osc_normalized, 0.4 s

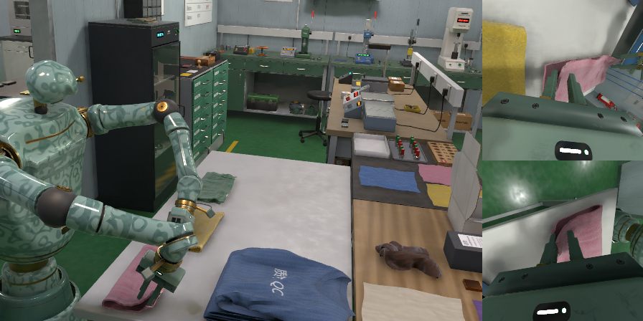R 548 -269 837, -43 0 -90, -90 -1 43, 20. L 538 -16 835, -1 -65 -76, -4 -76 65, 20. Base. Camera 974 -1239 1599, -18 92 -34, 98 21 5

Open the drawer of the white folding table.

[0.118, 0.004, 0.179, 0.011, -0.014, 0.001, 0.64, 0.001, 0.161, 0.159, 0.013, -0.003, -0.002, 0.63, 0.000, 0.000, 0.000]
